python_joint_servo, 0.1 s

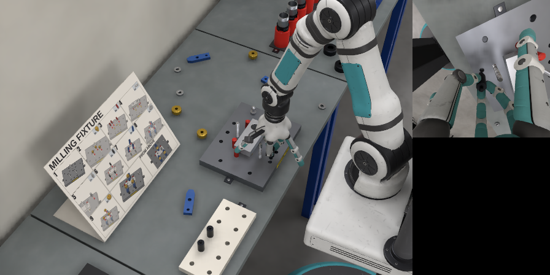R joints 23 23 138 0 19 57, 377 -136 89, 0 0 -100, 17 -98 0, 14, tips 0 -15 145, 100 -32 140, 9 12 146, -9 12 145, -96 -31 142. Torso joints 772. Base. Camera 25 975 1497, 30 -58 -76, -90 -44 -2
arm.servo_j([0.408, 0.398, 2.404, 0.003, 0.340, 0.987])
arm.gripper.move(0.014)
arm.move_thumb(0.000, -0.015, 0.145)
arm.move_index(0.100, -0.032, 0.140)
arm.move_middle(0.009, 0.012, 0.146)
arm.move_ring(-0.009, 0.012, 0.145)
arm.move_little(-0.096, -0.031, 0.142)
torso.move(0.772)
base.move(0.000, 0.000, 0.000)

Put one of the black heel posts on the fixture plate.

arm.servo_j([0.405, 0.408, 2.402, -0.009, 0.329, 0.999])
arm.gripper.move(0.000)
arm.move_thumb(0.000, 0.006, 0.131)
arm.move_middle(-0.003, -0.004, 0.133)
arm.move_ring(0.002, -0.003, 0.134)
